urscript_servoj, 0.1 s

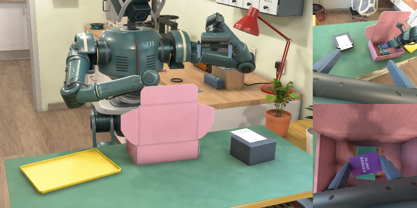R joints 71 15 -69 92 -129 92 53, 536 2 76, 41 11 -90, 27 -96 0, 68. L joints 33 73 20 144 -89 89 33, 353 264 308, 77 -30 -56, -38 -92 -4, 110. Torso joints 362. Base. Camera 1960 -426 697, -91 26 -32, 27 96 2
servoj([1.2433, 0.2562, -1.2003, 1.6106, -2.2538, 1.5981, 0.9211]) # right
rq_move(97) # right
servoj([0.5690, 1.2809, 0.3539, 2.5115, -1.5506, 1.5457, 0.5775]) # left
rq_move(0) # left
set_torso([0.362])
set_base([0.000, 0.000, 0.0000])

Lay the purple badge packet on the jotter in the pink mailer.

servoj([1.2133, 0.2612, -1.2220, 1.6064, -2.2812, 1.5642, 0.9247]) # right
rq_move(100) # right
